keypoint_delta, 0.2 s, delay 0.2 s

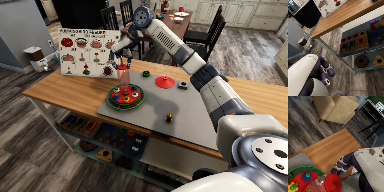R -103 327 545, -1 100 1, -100 -1 2, 37, tips 14 18 124, 23 69 125, 6 71 125, -10 43 56, -22 42 51. L -503 470 70, -1 100 9, 14 9 -99, 23, tips 17 -20 106, 16 -73 108, 6 -44 74, -10 -40 66, -21 -39 59. Base. Head -33 44. Camera 546, 0 69 72, 100 0 0

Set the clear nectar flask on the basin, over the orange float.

R500505502470500466533501529t503525494i499489497m501488497r500500499l501499500 L500500500500501496499501505t500500500i500500500m500500500l500500500 B500500500
